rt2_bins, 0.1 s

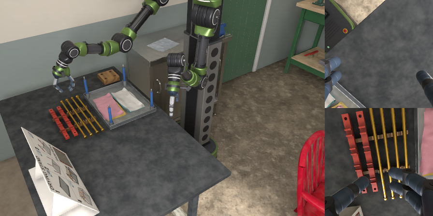R 787 -109 1027, -1 0 -100, -100 9 0, 30, tips 0 -24 146, 12 23 146, -12 23 147. L 401 374 1036, 0 0 -100, 71 71 0, 113, tips 0 66 146, 12 -64 146, -12 -64 147. Base. Camera 1122 1303 1918, -46 -65 -61, -82 58 0

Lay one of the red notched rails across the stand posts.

0 135 129 128 128 128 131 196 128 128 128 128 128 128 128 128 128 128 128 129 128 128 128 27 128 128 128 128 128 128 128 128 128 128 128 128
